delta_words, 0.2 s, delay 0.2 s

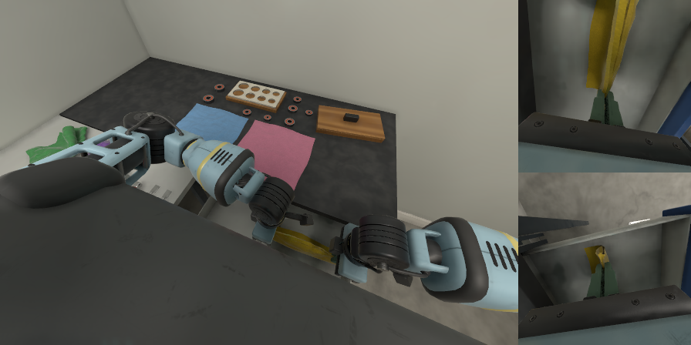R 210 522 59, 0 100 -1, -38 -1 -92, 3. L 27 522 134, 1 100 -1, -39 -1 -92, 4. Base. Head 23 57. Camera 1258, 0 84 54, 100 0 0

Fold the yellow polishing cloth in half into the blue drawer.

R left 10 down 21 near 24 tipaway 0 close 3 L left 10 down 20 near 24 tipaway 0 open 2 B500500500
